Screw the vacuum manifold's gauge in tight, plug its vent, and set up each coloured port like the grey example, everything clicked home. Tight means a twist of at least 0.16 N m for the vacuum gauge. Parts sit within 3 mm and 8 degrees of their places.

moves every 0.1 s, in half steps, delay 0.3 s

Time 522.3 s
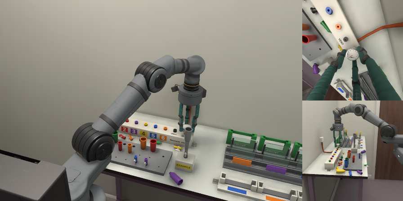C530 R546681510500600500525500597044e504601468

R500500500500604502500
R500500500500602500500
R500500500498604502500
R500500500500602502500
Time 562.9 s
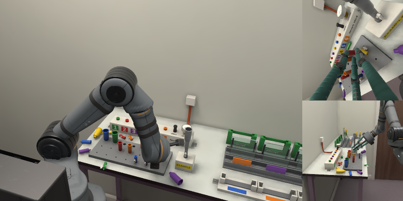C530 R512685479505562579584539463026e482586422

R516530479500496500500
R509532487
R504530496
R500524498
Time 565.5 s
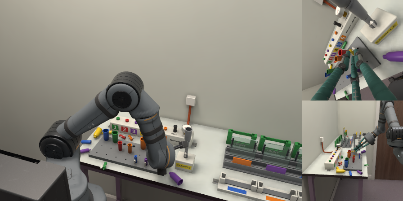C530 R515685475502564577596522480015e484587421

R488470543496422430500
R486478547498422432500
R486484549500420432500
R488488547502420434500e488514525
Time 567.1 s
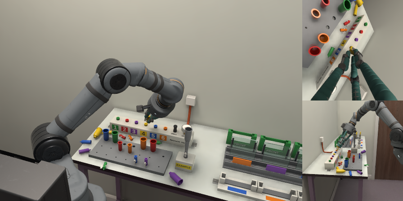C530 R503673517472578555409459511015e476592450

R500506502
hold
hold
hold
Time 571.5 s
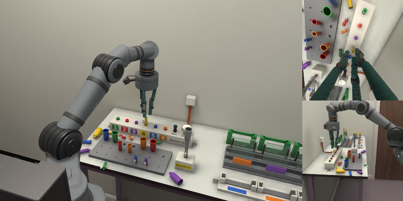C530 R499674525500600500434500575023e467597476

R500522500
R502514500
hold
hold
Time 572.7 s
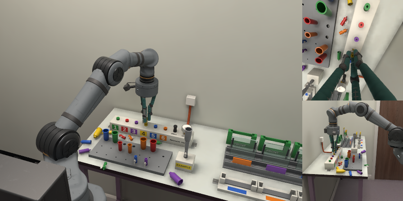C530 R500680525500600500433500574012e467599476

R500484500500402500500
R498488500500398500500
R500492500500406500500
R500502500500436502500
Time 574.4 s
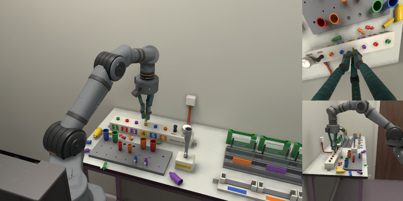C530 R500678525500600500402500481012e469595476

R500516500
R500516500
R500524500
R502530500
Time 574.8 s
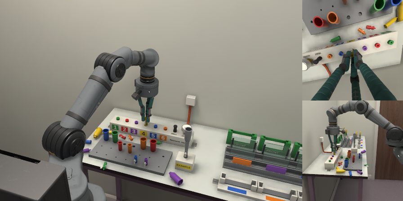C530 R500681525500600500402500481012e469596476

R502534500
R502536500
R502534500
R502522500
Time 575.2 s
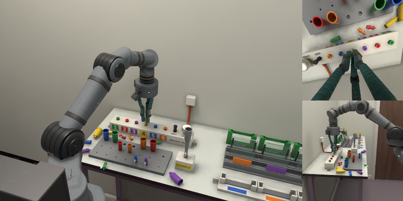C530 R500681525500600501402500481012e469596476

R502510500
R502506500
R502502500
hold
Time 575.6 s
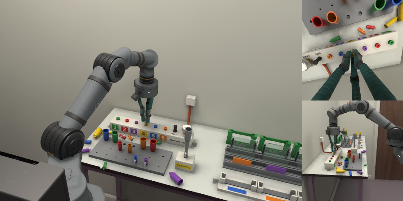C530 R500681525500600501402500482012e469596476

hold
R502500500
R502498500
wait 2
R502500500
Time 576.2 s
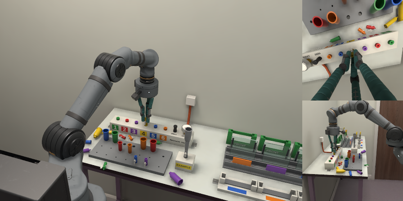C530 R500681525500600500402500482012e469596476

R502502500500500500511
hold
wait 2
R498500500
hold
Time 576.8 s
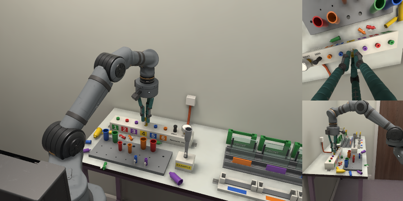C530 R500682525500600500402500482020e469596476

hold
hold
R500494500
R500484500
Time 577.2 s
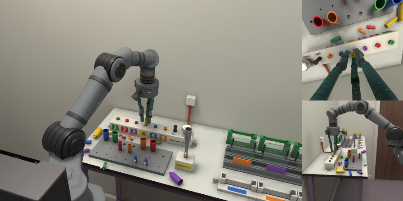C530 R500682525500600500402500482023e469596476

R500470498
R497460490e493488491
R493462466
R487470439
R482478405
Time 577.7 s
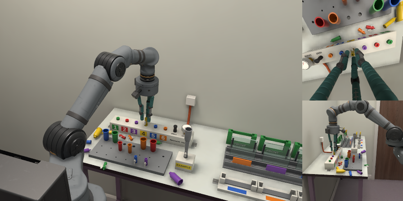C530 R500677525500600500402500481023e469594475

R480486383
R475496374498498500500
R475504374
R478516377
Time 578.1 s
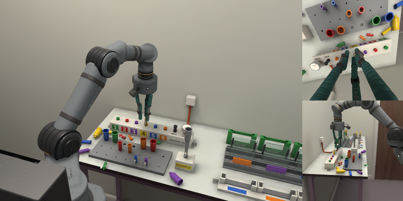C530 R497671510500600501402500482023e460583461

R478528387
R483542415
R489548445
R496542472
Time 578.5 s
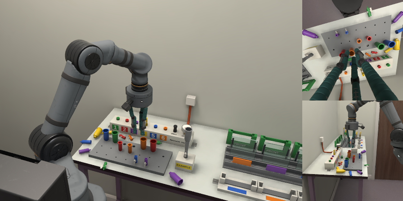C530 R493673483500600501402500481023e451574445

R499532488
R500518496
hold
hold
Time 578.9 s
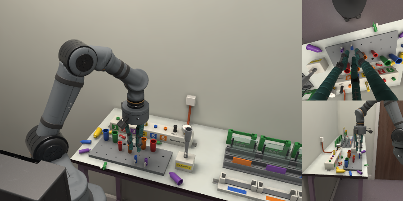C530 R491682473500600500402500480023e452575443

R500508500
R502516500
R500526500
R500532500e507520507
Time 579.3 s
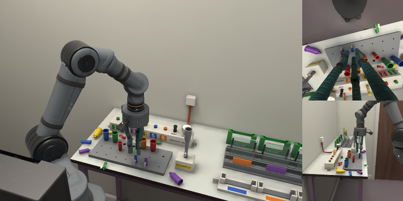C530 R491684472500600500402500481023e453575443

R500534500e511518507
R500528500500500498477e509514509
R502520500
R500512500
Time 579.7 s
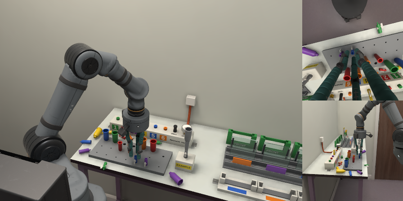C530 R491690472499600500402499480023e455579445

R500506500
R500504500
hold
hold
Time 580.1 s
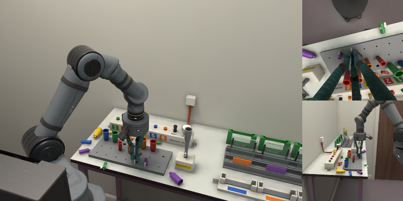C530 R491693472500600500402500480013e456580446

hold
hold
R500498500
R500488500
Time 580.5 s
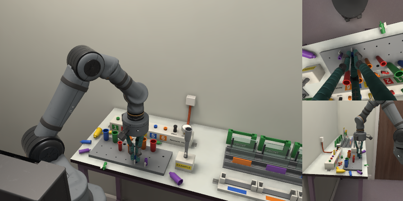C530 R491693472500600500402500480012e456580446

R500468502
R503450508
R510436521
R519434541
R530444570500498502500
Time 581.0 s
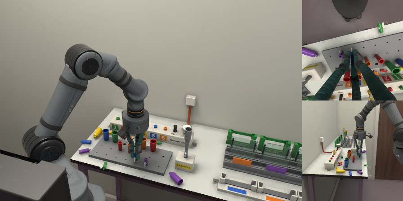C530 R491687473500600500402500481012e453577444

R540458593
R547476608
R550490618
R552500620
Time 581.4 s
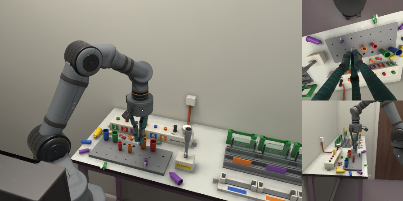C530 R497674487500600499402500480012e457578450

R550504618
R543506601
R532506576
R520510542
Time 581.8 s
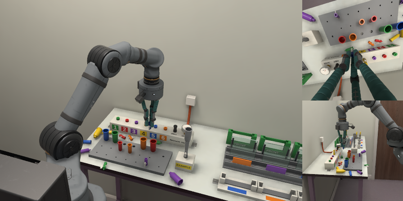C530 R507673511500600498402499480012e471588467

R507512517
hold
hold
hold
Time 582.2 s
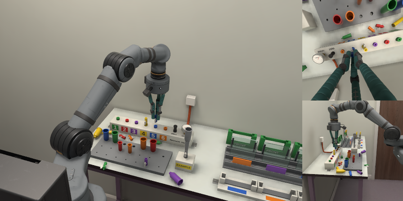C530 R511675522500600500402500480012e477595474

R500508500
R500514500500502500500
R498518500e496512504
R500516500
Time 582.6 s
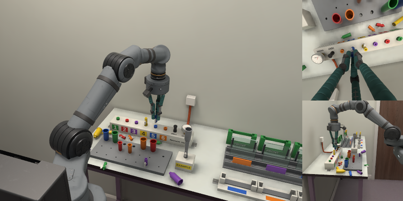C530 R511676522500600500402500480012e477595474

R500514500
R500514500
R500516500
R500516500
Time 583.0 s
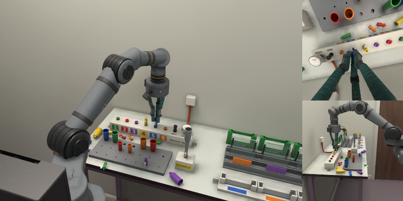C530 R511679522500600500402500481012e476597475

R500518500
R500524500498500500500
R500530500
R500536500
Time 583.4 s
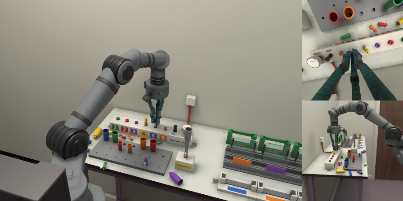C530 R511681522500600501402501481012e476597475

hold
hold
R502522500
R502510500
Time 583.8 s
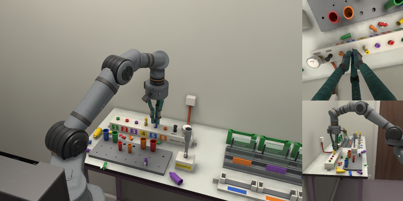C530 R511681522501600501402501481012e476598475

R502504500
R502502500
hold
hold
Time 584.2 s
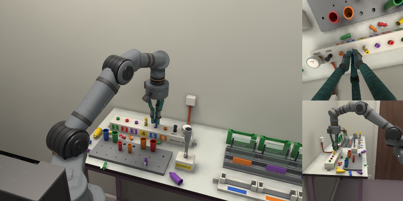C530 R511681522500600500402500481012e476598475

R502500500
R502498500
hold
hold
R502500500
R502502500500500500511
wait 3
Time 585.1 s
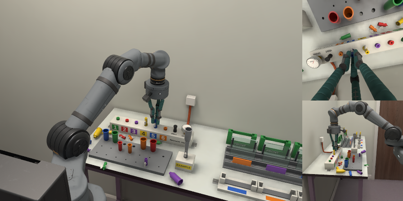C530 R511681522500600500402500481012e477597475

hold
R498500500
hold
hold
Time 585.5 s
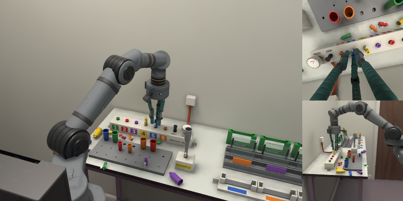C530 R511681522500600500402500481023e477598475

R500494500
R500484500500500500504
R498470500502506500500
R494460499504518502500
R480462496506546505495
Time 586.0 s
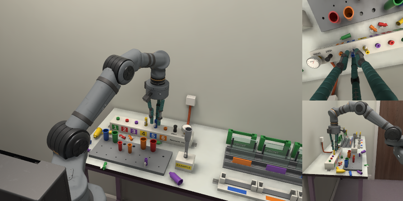C530 R511680522500600500402500481023e477597475

R465470493511572511500
R455480490513588515500e461482463
R455488490513596517500
R455496490512598521500
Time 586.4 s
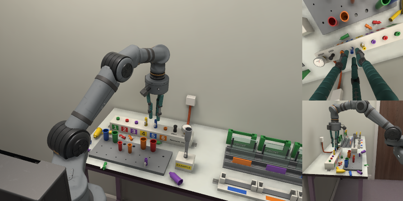C530 R508673521498600504400498505025e473592470

R459498491510598525500
R461500491509596529500
R461500491507594534500
R461504491505594538500
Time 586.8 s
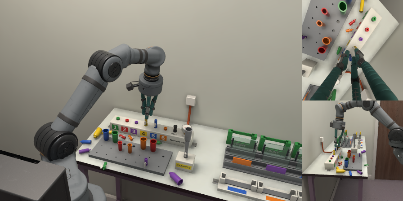C530 R499671519492598518428481567022e465589462

R463506493503594540500
R463510493502592542500
R465514493502588544500
R467520493500588548500e490504471
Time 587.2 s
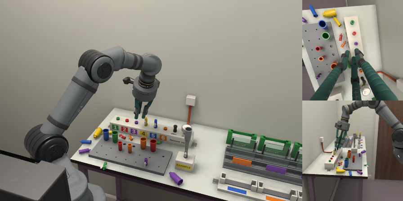C530 R490671517485593532496467594022e459586454

R471526492498586552500
R473532492497584554500
R477540494495582559500
R486546495495576559500
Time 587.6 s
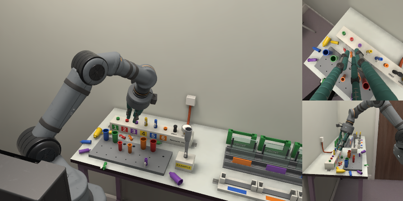C530 R483675516479587545564478573022e457586448

R490548497495570557500
R494540499496552543500
R498530498496532528500
R500516498497514514500
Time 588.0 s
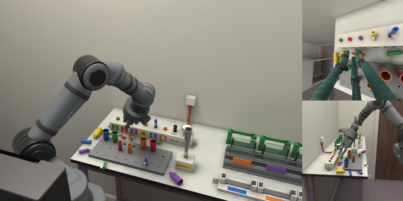C530 R479684514473578556596516523022e461590446

hold
hold
hold
R508504499
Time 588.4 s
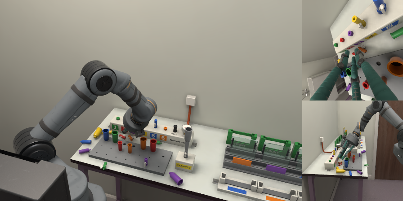C530 R478689514472575560594534502022e464592446

R516512495
R521524492500498500500
R521532492500496500500
R514534495
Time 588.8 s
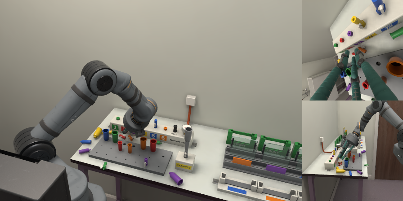C530 R479690514472575560594534503022e466593447

R506530498
R500522500
R500514500e498516498
Re494508497
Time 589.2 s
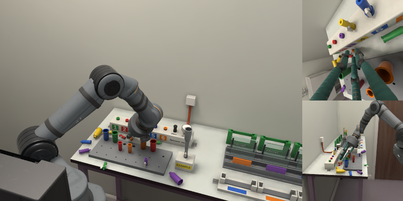C530 R483696512470575559594534504022e471598448

R500502500
hold
R500502500500500500478
hold
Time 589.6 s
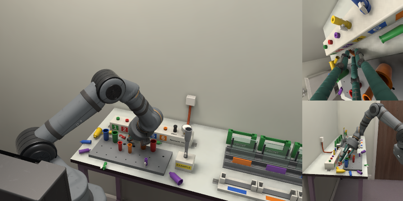C530 R483699512471575560594534504022e471600448

hold
hold
hold
hold
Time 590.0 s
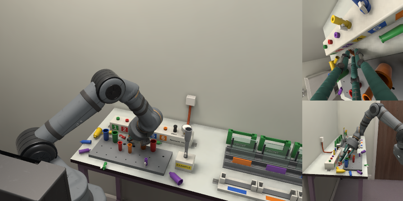C530 R483699512471575560594534504017e471600448

hold
hold
R502496500
R502488500
